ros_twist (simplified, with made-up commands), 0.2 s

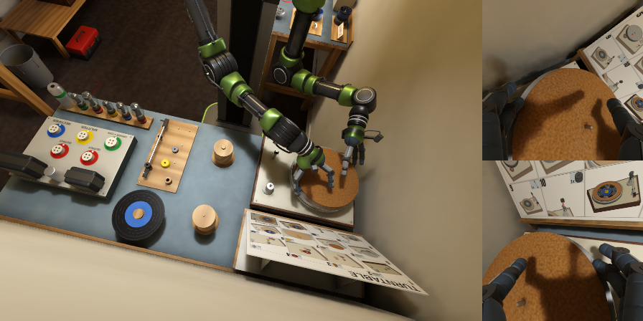R 574 380 153, 58 41 -70, 32 -91 -27, 95, tips 0 -59 145, 12 58 147, -12 49 148. L 468 509 167, 68 28 -67, 67 -62 42, 121, tips 0 71 145, 12 -70 147, -12 -62 149. Base. Camera 862 110 889, -41 0 -91, -19 98 9

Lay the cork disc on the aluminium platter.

right_twist: {linear: {x: 0.037, y: -0.112, z: 0.075}, angular: {x: -0.04, y: 0.02, z: -0.17}}
right_gripper: {position: 0.094}
right_thumb: {thumb_x: 0.000, thumb_y: 0.006, thumb_z: 0.000}
right_index: {index_x: 0.000, index_y: -0.006, index_z: 0.000}
right_middle: {middle_x: 0.000, middle_y: 0.019, middle_z: -0.005}
left_twist: {linear: {x: 0.014, y: -0.131, z: 0.062}, angular: {x: 0.10, y: -0.05, z: -0.25}}
left_gripper: {position: 0.107}
left_thumb: {thumb_x: 0.000, thumb_y: -0.050, thumb_z: 0.000}
left_index: {index_x: 0.000, index_y: 0.053, index_z: 0.000}
left_middle: {middle_x: 0.000, middle_y: -0.034, middle_z: -0.008}
cmd_vel: {linear: {x: 0.000, y: 0.000}, angular: {z: 0.00}}
